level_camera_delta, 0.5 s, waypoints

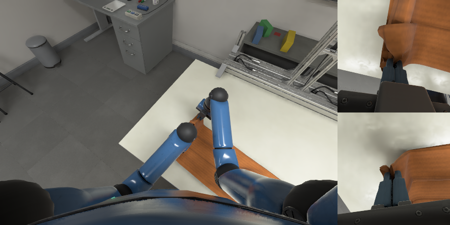R 176 747 439, -15 98 12, 75 20 -63, 7. L 31 745 271, -16 98 13, 75 20 -63, 5. Base. Head 0 58. Camera 858, 0 85 53, 100 0 0

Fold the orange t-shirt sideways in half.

R500500500501500501500 L500500500500500500501 B472468501 E500500
